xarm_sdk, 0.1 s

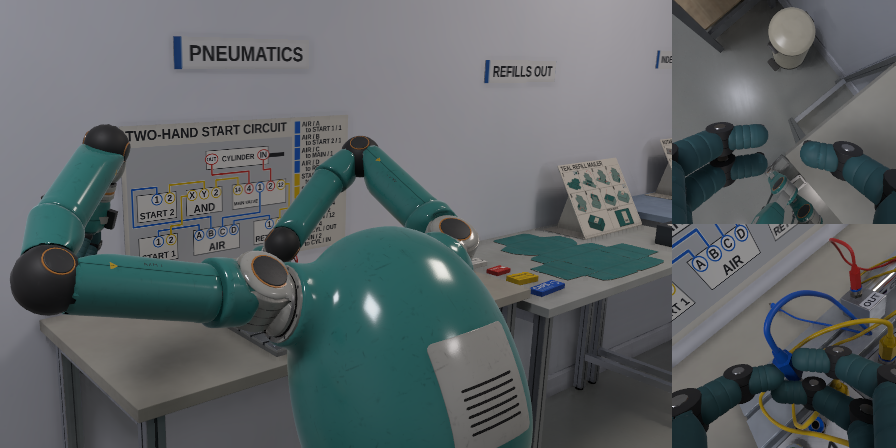R 513 -76 978, 80 -33 -50, -54 -77 -35, 0, tips 0 -9 130, 12 13 132, -12 -2 129. L 343 422 1101, 19 20 -96, 73 -69 0, 22, tips 0 20 129, 12 -19 131, -12 -19 131. Base. Camera -844 848 1489, 74 -63 -24, -64 -77 2
right.set_servo_cartesian([512.7, -76.2, 978.1, -145.0, -52.7, -63.9])
right.set_gripper_position(0)
right.move_thumb(0.0, -8.7, 130.2)
right.move_index(11.5, 13.3, 131.6)
right.move_middle(-11.5, -2.1, 128.6)
left.set_servo_cartesian([343.4, 422.2, 1100.7, -179.8, -16.1, 46.5])
left.set_gripper_position(147)
left.move_thumb(0.0, 20.0, 129.3)
left.move_index(11.5, -18.9, 130.6)
left.move_middle(-11.5, -18.9, 130.7)
base.move(0.0, 0.0, 0.0)

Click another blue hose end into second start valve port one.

right.set_servo_cartesian([508.5, -78.1, 970.1, -146.0, -53.0, -63.5])
right.move_thumb(0.0, 5.4, 119.2)
right.move_index(11.5, -3.7, 123.6)
right.move_middle(-11.5, -7.8, 123.5)
left.set_servo_cartesian([343.3, 421.9, 1101.2, -179.8, -16.1, 46.5])
left.set_gripper_position(146)
left.move_thumb(0.0, 20.2, 129.9)
left.move_index(11.5, -18.9, 130.7)
left.move_middle(-11.5, -19.0, 131.0)
base.move(0.0, -0.1, 0.0)
